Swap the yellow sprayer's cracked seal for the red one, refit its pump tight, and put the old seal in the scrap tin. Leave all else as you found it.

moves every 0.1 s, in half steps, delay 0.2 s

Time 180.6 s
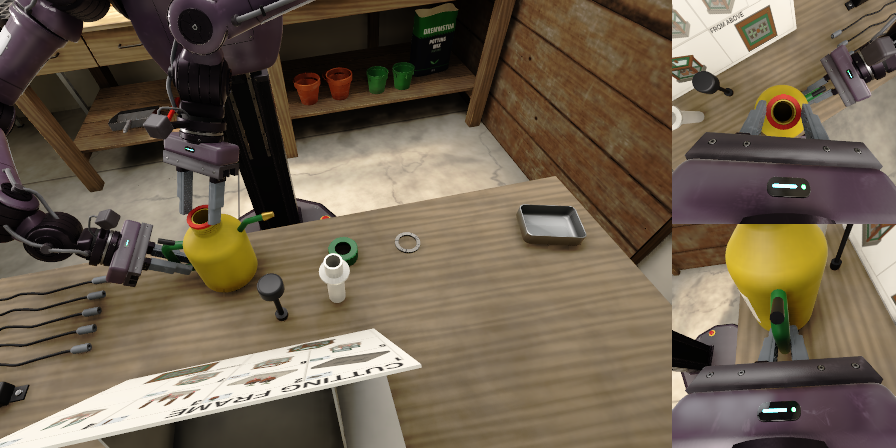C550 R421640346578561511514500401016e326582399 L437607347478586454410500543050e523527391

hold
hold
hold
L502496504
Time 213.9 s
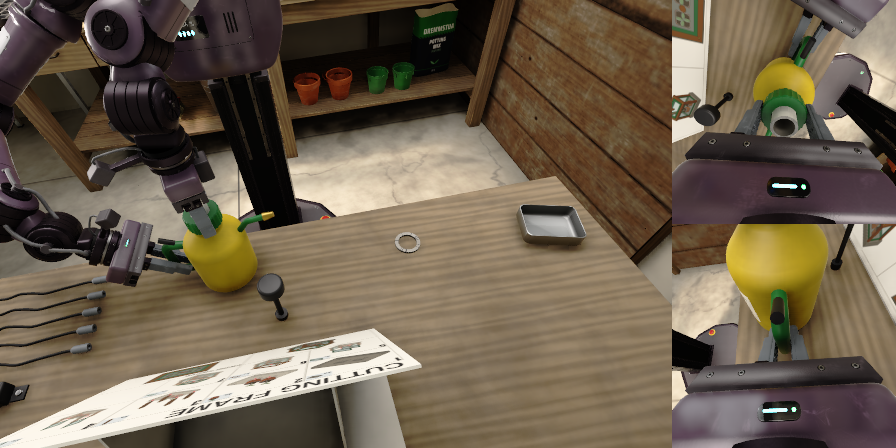C550 R421640346578562511514500401016e326582399 L438610348500600500465500594059e487500395

L502500502500616502500e496504496
L502500502500618502500e498504498
L500500504500618500500
L500500504500616500500
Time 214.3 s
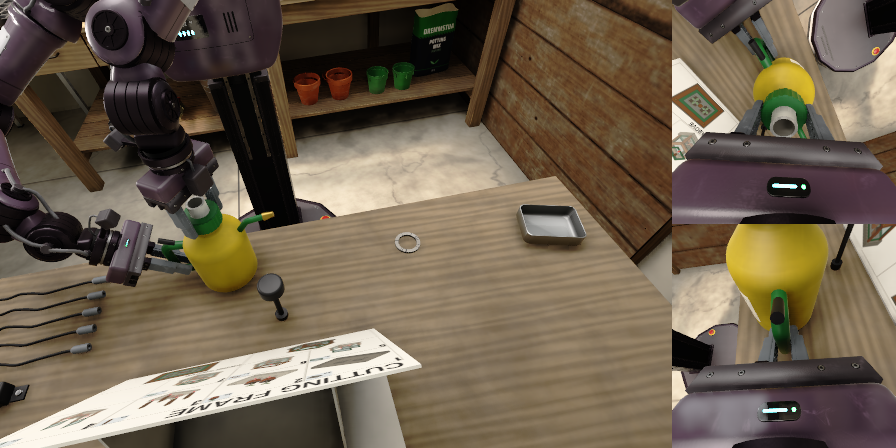C550 R421640346578562511514500401016e326582399 L438611348500600500551500586059e486500395

L500500504500598500500
L502500504500554500500
hold
hold
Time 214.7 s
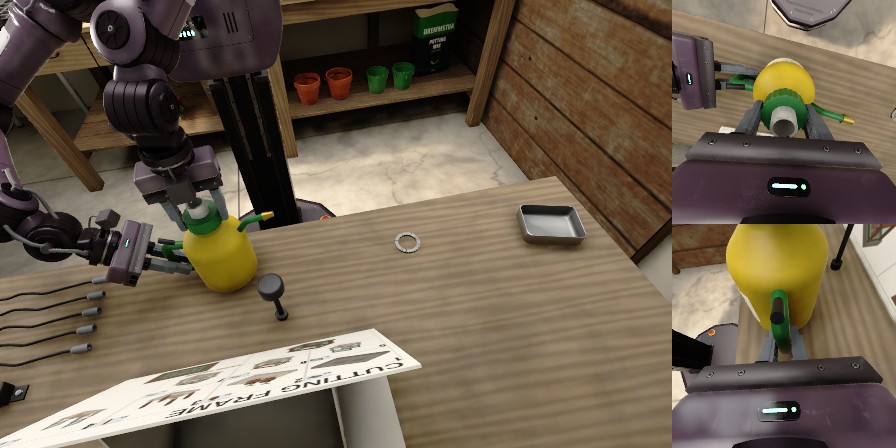C550 R421640346578561511514500401016e326582399 L438611348500600500597500526059e482497398

L502500502500498500512
hold
L500500504500500500500
hold
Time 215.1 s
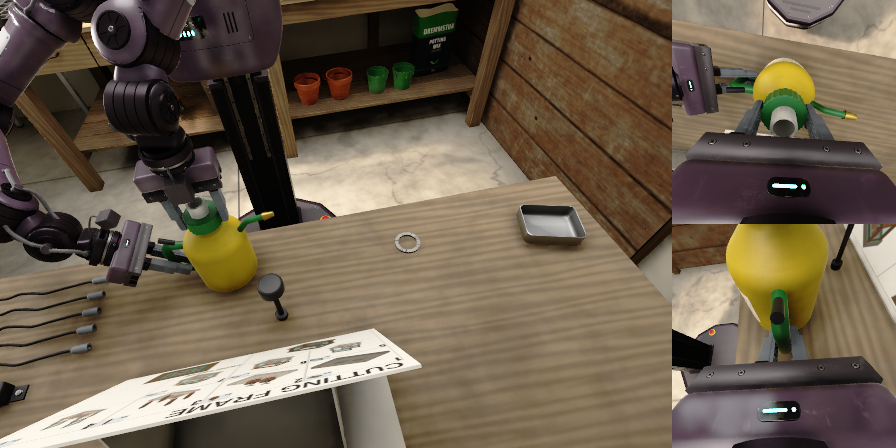C550 R421640346578561511514500401016e326582399 L438611348500600500597500524059e482496399

hold
hold
L504498500500496500500
L502498500500464500500
